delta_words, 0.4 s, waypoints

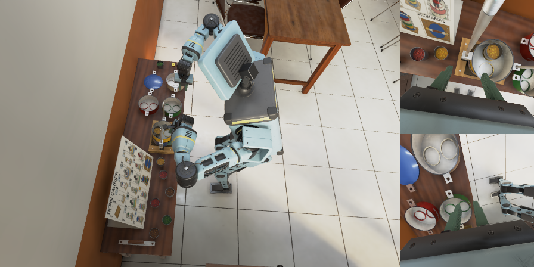R 29 1436 1091, 0 100 0, 100 0 -5, 28. L -34 1428 729, -38 92 2, 4 0 100, 67. Base. Camera 1586, 9 88 47, 100 -10 0

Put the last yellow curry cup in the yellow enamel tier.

R right 0 tipaway 0 L left 16 down 26 near 84 tipaway 0 B500500500
